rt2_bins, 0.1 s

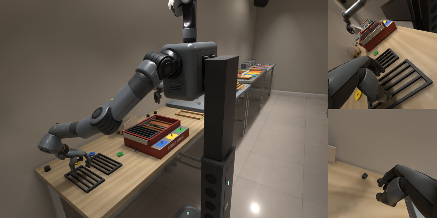R 611 -429 168, 0 0 -100, 90 -43 0, 17, tips 17 30 123, 25 64 125, 6 63 124, -13 40 66. L 461 436 70, 0 0 -100, 1 100 0, 56, tips 17 -10 124, 27 -83 125, 6 -83 124, -13 -41 66. Base. Camera -381 810 656, 57 -75 -33, -81 -58 -6

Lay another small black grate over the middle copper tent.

0 128 128 128 128 128 128 212 128 128 128 128 128 128 128 128 128 128 128 128 128 127 121 126 129 126 108 128 128 128 128 128 128 128 128 128 128 128 128 128 128 128
